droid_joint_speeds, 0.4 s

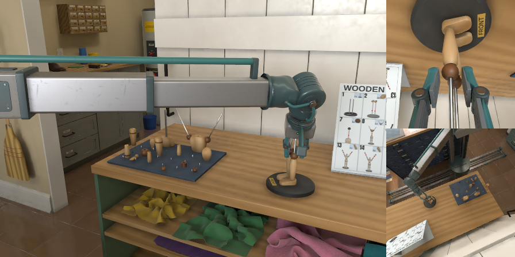R joints 55 88 227 233 30 -79 -76, 693 -714 119, 49 16 -86, -31 95 0, 28. Torso joints 703. Base. Camera -230 -880 474, 84 45 -30, 46 -89 -2

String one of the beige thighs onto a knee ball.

[0.02, 0.01, -0.002, -0.002, 0.00, -0.02, -0.01, 0.69, 0.000, 0.000, 0.000, 0.000]
